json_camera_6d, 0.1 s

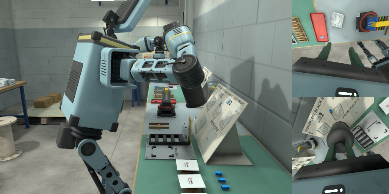R 196 -120 1106, 36 89 28, -55 44 -71, 29. L 104 -199 1676, 3 97 25, -38 24 -89, 56. Base. Camera 506, -1 -97 -24
{"right": {"position": [0.196, -0.120, 1.106], "rotation": [0.756, -0.096, -0.647, -0.549, 0.444, -0.708], "gripper": 0.029}, "left": {"position": [0.104, -0.199, 1.676], "rotation": [0.924, 0.072, -0.375, -0.381, 0.240, -0.893], "gripper": 0.056}, "base": [0.000, 0.000, 0.000]}

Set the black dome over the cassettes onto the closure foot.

{"right": {"position": [0.189, -0.142, 1.161], "rotation": [0.777, -0.044, -0.628, -0.540, 0.466, -0.701], "gripper": 0.000}, "left": {"position": [0.104, -0.199, 1.676], "rotation": [0.924, 0.072, -0.376, -0.381, 0.239, -0.893], "gripper": 0.056}, "base": [0.000, 0.000, 0.000]}
